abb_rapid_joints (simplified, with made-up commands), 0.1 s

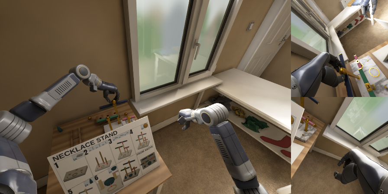R joints 41 40 -53 108 32 -91 10, 504 -164 930, 0 0 -100, 95 30 0, 11, tips 15 29 124, 15 65 125, 6 43 74, -10 40 66, -22 39 60. L joints 46 85 -78 62 103 -69 -41, 614 241 990, 0 0 -100, -60 80 0, 16, tips 15 -29 124, 24 -63 126, 6 -57 125, -10 -42 56, -22 -42 51. Torso joints 563. Base. Head 4 39. Camera 119 7 1435, 77 6 -63, 7 -100 0
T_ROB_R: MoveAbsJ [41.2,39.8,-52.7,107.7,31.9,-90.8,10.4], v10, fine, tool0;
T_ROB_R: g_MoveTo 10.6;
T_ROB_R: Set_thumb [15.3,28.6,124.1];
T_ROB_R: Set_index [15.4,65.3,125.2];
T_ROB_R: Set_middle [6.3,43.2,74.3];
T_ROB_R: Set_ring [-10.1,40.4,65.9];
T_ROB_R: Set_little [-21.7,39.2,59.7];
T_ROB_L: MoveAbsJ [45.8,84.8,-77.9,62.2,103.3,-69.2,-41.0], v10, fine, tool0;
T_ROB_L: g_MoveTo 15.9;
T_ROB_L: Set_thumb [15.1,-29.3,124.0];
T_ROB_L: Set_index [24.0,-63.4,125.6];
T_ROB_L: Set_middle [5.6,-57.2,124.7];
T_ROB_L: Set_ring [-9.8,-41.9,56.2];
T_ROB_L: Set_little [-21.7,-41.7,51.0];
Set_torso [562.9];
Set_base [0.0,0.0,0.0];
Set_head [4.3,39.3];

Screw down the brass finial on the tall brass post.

T_ROB_R: Set_thumb [15.4,28.8,124.2];
T_ROB_R: Set_index [15.6,64.6,125.1];
T_ROB_R: Set_middle [6.1,43.4,73.8];
T_ROB_R: Set_little [-21.0,39.3,59.1];
T_ROB_L: MoveAbsJ [36.9,84.9,-73.2,44.9,109.3,-85.1,-69.8], v800, fine, tool0;
T_ROB_L: g_MoveTo 1.1;
T_ROB_L: Set_thumb [15.5,-46.2,119.0];
T_ROB_L: Set_index [22.1,-52.9,122.7];
T_ROB_L: Set_middle [5.9,-52.9,122.7];
T_ROB_L: Set_ring [-9.9,-42.0,56.1];
T_ROB_L: Set_little [-21.4,-41.7,50.9];
